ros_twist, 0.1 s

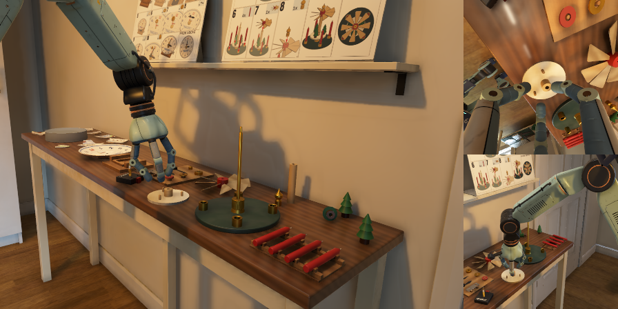R 455 120 60, 13 -20 -97, 55 -80 24, 39, tips 0 -27 146, 24 14 146, -23 14 147. Base. Camera -22 -582 305, 71 67 -22, 69 -72 4

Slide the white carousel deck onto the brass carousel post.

twist: {linear: {x: 0.028, y: -0.039, z: -0.061}, angular: {x: 0.04, y: -0.02, z: 0.04}}
gripper: {position: 0.030}
thumb: {thumb_x: 0.000, thumb_y: 0.000, thumb_z: 0.000}
index: {index_x: 0.000, index_y: 0.000, index_z: 0.000}
middle: {middle_x: 0.000, middle_y: 0.000, middle_z: 0.000}
cmd_vel: {linear: {x: 0.000, y: 0.000}, angular: {z: 0.00}}
